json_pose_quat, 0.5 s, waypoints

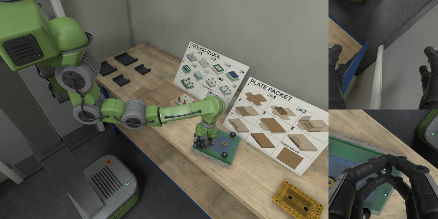R 407 -520 71, -1 1 -100, -59 81 1, 0, tips 20 1 144, 18 10 148, -18 8 148, -18 -1 144. L 134 489 -9, 0 0 -100, -70 71 0, 126, tips 18 74 147, 18 -74 147, -18 -74 147, -18 74 147. Base. Camera -91 -759 832, 50 50 -71, 71 -70 0
{"right": {"position": [0.407, -0.520, 0.071], "rotation": [0.002, 0.312, -0.950, -0.004], "gripper": 0.000, "thumb": [0.020, 0.001, 0.144], "index": [0.018, 0.010, 0.148], "middle": [-0.018, 0.008, 0.148], "ring": [-0.018, -0.001, 0.144]}, "left": {"position": [0.134, 0.489, -0.009], "rotation": [0.002, 0.381, -0.925, 0.001], "gripper": 0.126, "thumb": [0.018, 0.074, 0.147], "index": [0.018, -0.074, 0.147], "middle": [-0.018, -0.074, 0.147], "ring": [-0.018, 0.074, 0.147]}, "base": [0.000, 0.000, 0.000]}

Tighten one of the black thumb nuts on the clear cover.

{"right": {"position": [0.406, -0.521, 0.070], "rotation": [0.003, 0.441, -0.897, -0.004], "thumb": [0.018, 0.012, 0.137], "index": [0.018, -0.017, 0.132], "middle": [-0.018, -0.019, 0.132], "ring": [-0.018, 0.019, 0.133]}, "left": {"position": [0.133, 0.489, -0.009], "rotation": [0.004, 0.385, -0.923, 0.000]}, "base": [0.000, 0.000, -0.001]}
